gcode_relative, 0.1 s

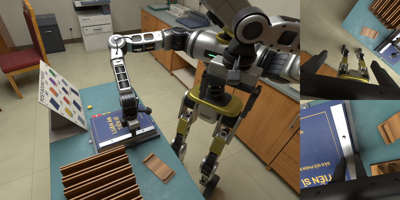R 414 -212 74, -4 2 -100, 44 90 0, 21. L 383 128 433, 0 0 -100, 0 -100 0, 110. Base. Camera 802 208 755, -60 -48 -64, -63 77 1

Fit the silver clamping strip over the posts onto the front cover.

T1 G91 G1 X0.0 Y0.0 Z-0.3 A0.0 B0.0 C0.0 S42.0
